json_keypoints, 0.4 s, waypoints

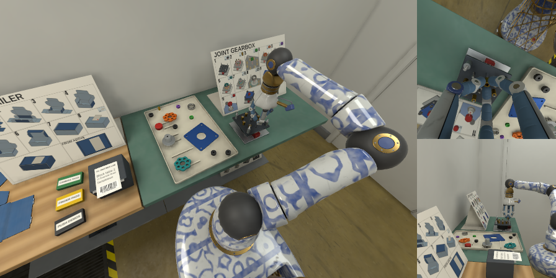R 347 -293 104, 0 0 -100, 8 100 0, 8, tips 0 -11 146, 10 6 147, -11 7 147. Base. Camera 6 117 613, 54 -27 -80, -45 -89 0
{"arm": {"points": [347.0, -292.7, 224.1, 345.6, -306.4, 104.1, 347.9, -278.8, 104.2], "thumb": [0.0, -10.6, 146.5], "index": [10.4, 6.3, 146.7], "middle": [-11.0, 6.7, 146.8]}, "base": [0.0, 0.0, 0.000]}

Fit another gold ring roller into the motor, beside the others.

{"arm": {"points": [346.7, -292.9, 207.5, 345.7, -302.8, 87.5, 347.4, -282.8, 87.5], "thumb": [0.0, -6.2, 144.6], "index": [4.4, 2.3, 142.7], "middle": [-5.7, 4.2, 144.1]}}
